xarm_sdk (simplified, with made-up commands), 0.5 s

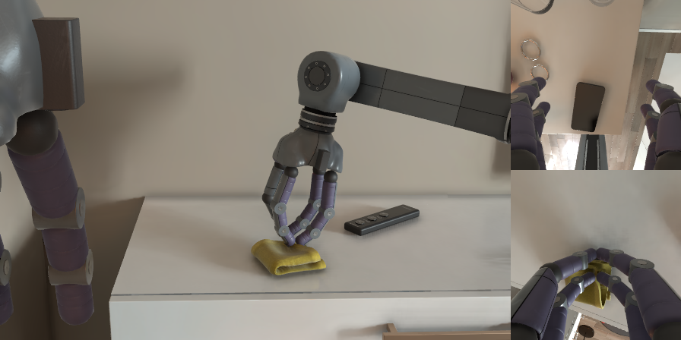R 398 -767 36, 20 6 -98, -94 -27 -21, 0, tips 22 -7 177, 22 9 177, -22 9 178, -22 -11 178. L 616 -13 276, 0 0 -100, 0 -100 0, 151, tips 22 88 176, 22 -88 176, -22 -88 176, -22 88 176. Camera 513 212 444, -5 -95 -29, -100 5 1
right.set_servo_cartesian([398.0, -767.1, 36.4, -168.0, 0.0, -73.9])
right.set_gripper_position(0)
right.move_thumb(22.0, -6.8, 177.1)
right.move_index(22.1, 9.1, 177.4)
right.move_middle(-22.1, 9.5, 177.7)
right.move_ring(-22.1, -10.5, 178.1)
left.set_servo_cartesian([616.4, -13.2, 276.2, -180.0, 0.0, 0.0])
left.set_gripper_position(850)
left.move_thumb(22.1, 87.6, 175.9)
left.move_index(22.1, -87.6, 175.9)
left.move_middle(-22.1, -87.6, 175.9)
left.move_ring(-22.1, 87.7, 175.9)

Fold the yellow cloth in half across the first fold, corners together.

right.set_servo_cartesian([400.0, -767.1, 47.3, -164.9, -0.1, -73.9])
right.set_gripper_position(3)
right.move_thumb(22.0, 24.3, 159.0)
right.move_index(22.1, -33.6, 149.4)
right.move_middle(-22.1, -34.4, 148.8)
right.move_ring(-22.1, 35.2, 148.3)
left.set_servo_cartesian([616.8, -13.2, 275.9, -180.0, 0.0, 0.0])
